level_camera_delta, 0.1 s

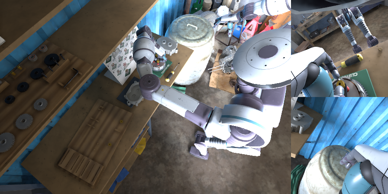R 561 1034 1073, 0 100 0, -68 0 73, 119, tips 21 -14 152, 30 130 154, 6 130 155. L 45 1086 838, 0 100 -1, -93 0 36, 10, tips 25 -37 133, 26 -80 135, 8 -55 90. Base. Camera 1185, -5 90 43, 100 5 0

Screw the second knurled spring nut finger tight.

R500500499500500500500t500500500 L498499499501443499501t500500500i500501500m501500502 B500500500
